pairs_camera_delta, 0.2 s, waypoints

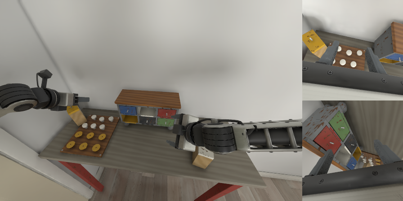R 90 124 442, -34 17 93, -23 94 -26, 95. L -334 -7 480, 9 0 100, 99 7 -9, 62. Base. Camera 530, 0 -79 -62

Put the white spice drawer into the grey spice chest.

R: position x=+57 y=+9 z=-15 rotation rx=-14.3 ry=+0.7 rz=+3.1 grip=+11 | L: position x=+0 y=+0 z=+0 rotation rx=+0.0 ry=-0.1 rz=+0.0 | base forward=+0 left=+0 turn_left=+0.0
